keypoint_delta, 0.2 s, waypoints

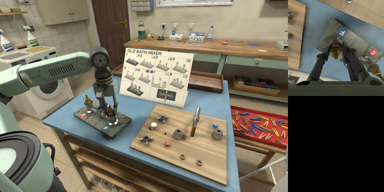R -169 408 501, -1 100 0, -100 -1 7, 36. Base. Camera 508, -2 56 83, 100 4 0

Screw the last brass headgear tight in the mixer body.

R499499499485500545519501457 B500500500
